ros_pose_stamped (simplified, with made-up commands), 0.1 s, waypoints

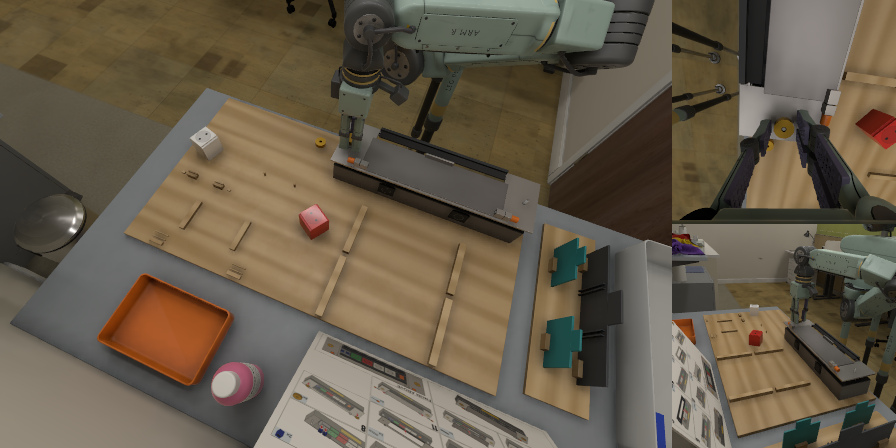R 475 -73 111, 0 0 -100, 100 -2 0, 32. Base. Camera 920 -17 624, -42 -7 -90, -24 97 4
pose: {position: {x: 0.4745, y: -0.0733, z: 0.1105}, orientation: {x: 0.713, y: 0.701, z: -0.001, w: 0.001}}
gripper: {position: 0.0318}
base: {forward: 0.0000, left: 0.0000, turn_left: 0.000}

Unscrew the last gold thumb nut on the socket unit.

pose: {position: {x: 0.4743, y: -0.0734, z: 0.1104}, orientation: {x: 0.717, y: 0.697, z: -0.003, w: 0.002}}
base: {forward: -0.0003, left: -0.0001, turn_left: 0.000}
